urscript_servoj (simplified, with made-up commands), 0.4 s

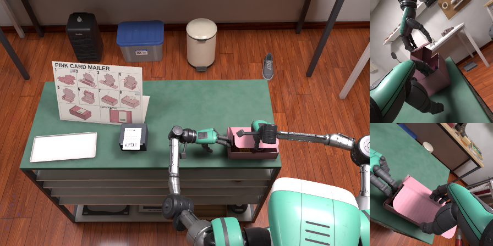R joints 105 25 -96 101 62 -82 85, 524 -3 990, -4 0 -100, 99 -10 -4, 64, tips 15 9 125, 21 87 125, 4 89 125, -12 87 121, -27 86 109. L joints 51 27 -26 58 108 -90 -86, 549 140 892, -3 -55 -83, 5 83 -55, 79, tips 15 -1 124, 24 -94 125, 6 -94 125, -10 -40 66, -22 -39 59. Torso joints 252. Base. Camera -192 322 2237, 55 -2 -83, -7 -100 -2
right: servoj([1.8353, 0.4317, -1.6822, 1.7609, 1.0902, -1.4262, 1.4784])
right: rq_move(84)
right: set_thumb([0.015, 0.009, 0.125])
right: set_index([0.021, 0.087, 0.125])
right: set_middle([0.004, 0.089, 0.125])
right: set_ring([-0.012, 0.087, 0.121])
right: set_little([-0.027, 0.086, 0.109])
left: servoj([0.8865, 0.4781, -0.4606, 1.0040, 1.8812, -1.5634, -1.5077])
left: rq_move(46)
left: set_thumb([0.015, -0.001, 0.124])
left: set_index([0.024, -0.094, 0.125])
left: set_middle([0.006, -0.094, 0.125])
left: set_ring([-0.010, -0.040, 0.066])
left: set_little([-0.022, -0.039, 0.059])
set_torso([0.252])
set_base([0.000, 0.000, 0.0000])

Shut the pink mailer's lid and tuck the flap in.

right: servoj([1.8219, 0.4410, -1.7521, 1.8580, 0.8675, -1.4146, 1.6193])
right: rq_move(144)
right: set_thumb([0.015, 0.016, 0.125])
right: set_index([0.021, 0.082, 0.125])
right: set_middle([0.004, 0.084, 0.125])
right: set_ring([-0.013, 0.085, 0.121])
right: set_little([-0.027, 0.083, 0.109])
left: servoj([0.8918, 0.4757, -0.4750, 0.9910, 1.8606, -1.5616, -1.5061])
left: rq_move(86)
left: set_index([0.024, -0.093, 0.125])
left: set_middle([0.006, -0.077, 0.124])
left: set_little([-0.021, -0.039, 0.058])
set_base([0.000, 0.000, 0.0002])
